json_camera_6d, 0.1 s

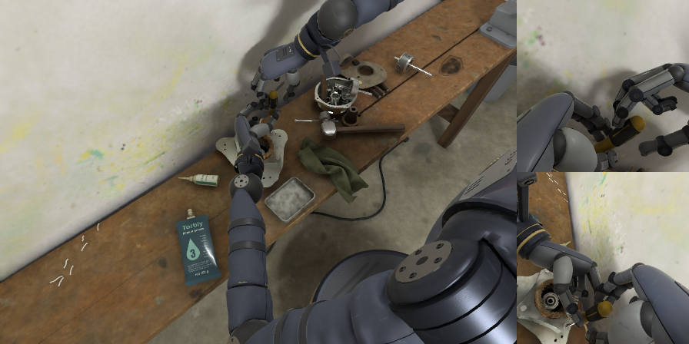R 40 -173 803, -1 48 88, -100 3 -2, 33, tips 15 23 124, 24 70 125, 6 71 125, -10 40 66, -21 39 60. L 29 -151 840, 67 -60 43, 74 60 -32, 14, tips 15 -30 125, 24 -59 126, 6 -60 125, -10 -42 56, -22 -42 51. Base. Camera 783, -3 -53 -85
{"right": {"position": [0.040, -0.173, 0.803], "rotation": [0.039, 0.878, -0.477, -0.999, 0.032, -0.023], "gripper": 0.033, "thumb": [0.015, 0.023, 0.124], "index": [0.024, 0.070, 0.125], "middle": [0.006, 0.071, 0.125], "ring": [-0.010, 0.040, 0.066], "little": [-0.021, 0.039, 0.060]}, "left": {"position": [0.029, -0.151, 0.840], "rotation": [0.065, -0.528, -0.847, 0.738, 0.597, -0.315], "gripper": 0.014, "thumb": [0.015, -0.030, 0.125], "index": [0.024, -0.059, 0.126], "middle": [0.006, -0.060, 0.125], "ring": [-0.010, -0.042, 0.056], "little": [-0.022, -0.042, 0.051]}, "base": [0.000, 0.000, 0.000]}

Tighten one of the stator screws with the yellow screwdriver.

{"right": {"position": [0.039, -0.176, 0.804], "rotation": [0.297, 0.838, -0.458, -0.955, 0.256, -0.150], "gripper": 0.034, "thumb": [0.015, 0.023, 0.124], "index": [0.024, 0.071, 0.125], "middle": [0.006, 0.071, 0.125], "ring": [-0.010, 0.040, 0.065], "little": [-0.021, 0.039, 0.060]}, "left": {"position": [0.029, -0.152, 0.840], "rotation": [0.065, -0.528, -0.847, 0.738, 0.597, -0.315], "gripper": 0.000, "thumb": [0.016, -0.042, 0.121], "index": [0.022, -0.052, 0.123], "middle": [0.006, -0.054, 0.123], "ring": [-0.011, -0.043, 0.056], "little": [-0.021, -0.042, 0.051]}, "base": [0.000, 0.000, 0.000]}
